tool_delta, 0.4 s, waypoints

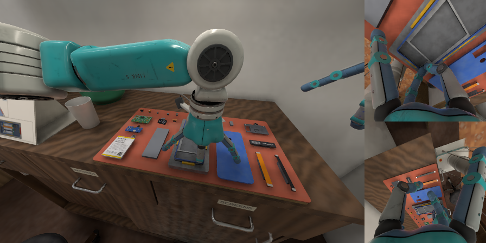R 275 105 144, -1 100 1, -97 0 -26, 16, tips 0 -15 123, 96 0 109, 0 15 123, -96 0 109. L 43 246 188, 0 100 0, 20 0 98, 0, tips 0 5 122, 89 0 114, 0 -5 123, -85 0 116. Base. Camera 292, 0 60 80, 100 0 0

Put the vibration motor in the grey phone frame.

R500500500500500500499t500500500i501500500m500500500r499500500 L496500476500500500512t500507501i507500494m500492501r489500492
